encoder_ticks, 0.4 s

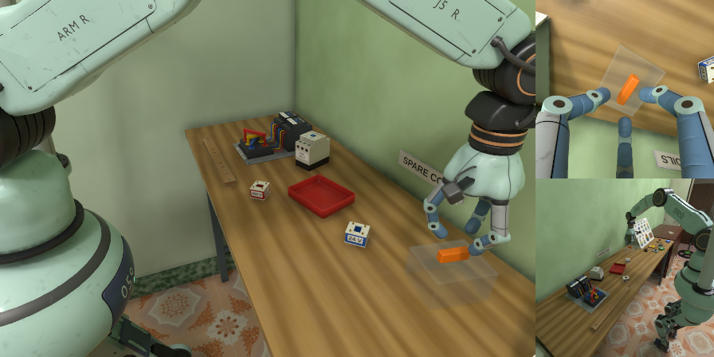R joints 10 49 65 2 59 -99, 616 -109 119, 0 1 -100, 3 100 1, 40, tips 0 -28 147, 25 14 147, -24 14 146. Torso joints 289. Base. Camera 269 -449 462, 12 85 -51, 98 -17 -5
2162,2603,2790,2070,2720,920,40,0,-28,147,25,14,147,-24,14,146,289,0,0,2048

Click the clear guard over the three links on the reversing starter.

2159,2607,2793,2068,2715,922,41,0,-29,147,24,14,146,-25,15,146,289,0,0,2048
